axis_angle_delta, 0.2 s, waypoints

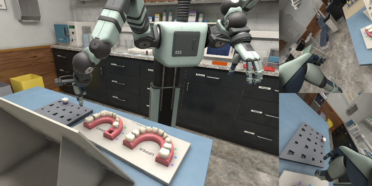R 298 -526 100, -1 -1 -100, -94 -33 1, 23, tips 13 14 104, 13 64 105, 5 37 62, -9 34 55. L 472 45 230, 0 0 -100, -100 0 0, 81, tips 13 10 103, 18 -89 104, 3 -89 105, -11 -90 102. Base. Camera 933 -408 395, -90 19 -39, 20 98 2

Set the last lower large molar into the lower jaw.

right position: -2.7 -1.7 0.0; rotation: 0.01 0.01 -1.00 9.5; gripper: 2.3; thumb: 0.0 0.0 0.0; index: 0.0 0.0 0.0; middle: 0.0 0.0 0.0; ring: 0.0 0.0 0.0
left position: 0.0 0.0 0.0
base: 0.0 0.0 0.0
